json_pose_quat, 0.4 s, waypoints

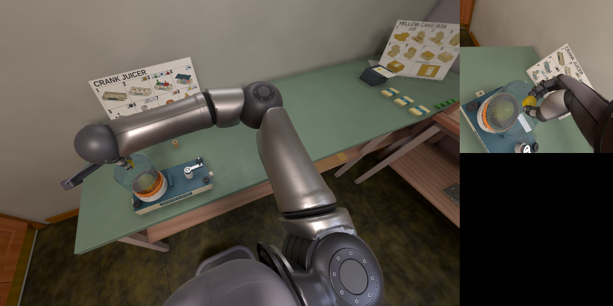R 455 151 229, 0 0 -100, 96 26 0, 17, tips 13 23 104, 20 52 105, 5 53 105, -8 36 47. Base. Head -22 55. Camera 118 -27 630, 53 -21 -82, -37 -93 0
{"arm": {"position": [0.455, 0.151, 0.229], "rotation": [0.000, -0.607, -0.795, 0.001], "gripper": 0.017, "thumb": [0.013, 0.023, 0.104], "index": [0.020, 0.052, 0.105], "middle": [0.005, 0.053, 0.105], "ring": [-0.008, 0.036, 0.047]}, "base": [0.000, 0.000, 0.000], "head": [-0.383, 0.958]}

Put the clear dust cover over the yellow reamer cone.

{"arm": {"position": [0.456, 0.149, 0.203], "gripper": 0.002, "thumb": [0.014, 0.037, 0.100], "index": [0.019, 0.046, 0.103], "middle": [0.005, 0.047, 0.103]}, "head": [-0.381, 0.957]}
